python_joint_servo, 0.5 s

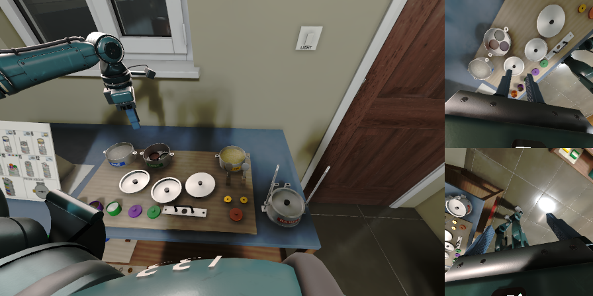R joints 140 92 -110 127 -72 114 -112, 281 -381 380, 0 1 -100, -48 -88 -1, 110. L joints 117 77 -114 93 97 -92 -29, 428 467 293, 0 -1 -100, -70 -72 1, 29. Torso joints 481. Base. Head 23 43. Camera 106 32 615, 67 29 -68, 39 -92 0
right.servo_j([2.446, 1.607, -1.921, 2.222, -1.249, 1.995, -1.949])
right.gripper.move(0.110)
left.servo_j([2.035, 1.338, -1.986, 1.618, 1.686, -1.603, -0.509])
left.gripper.move(0.029)
torso.move(0.481)
base.move(0.000, 0.000, 0.000)
head.move(0.401, 0.750)

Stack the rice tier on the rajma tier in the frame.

right.servo_j([2.447, 1.605, -1.919, 2.220, -1.246, 1.997, -1.948])
left.servo_j([2.069, 1.388, -2.031, 1.268, 1.646, -1.626, -1.191])
torso.move(0.480)
head.move(0.398, 0.749)
